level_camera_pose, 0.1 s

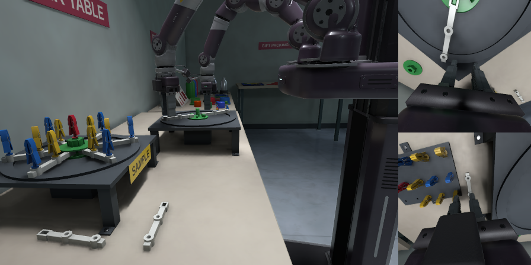R 35 192 1142, 0 100 1, -10 0 -100, 24. L -112 151 820, 0 100 0, 54 0 -84, 36. Base. Camera 291, -1 27 96, 100 3 0
R509548535500600501490500400024 L472538455500600500554500416036 B500500500

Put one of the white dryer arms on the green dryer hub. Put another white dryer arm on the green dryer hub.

R508550536499600501489501401024 L471540445500600500559500419036
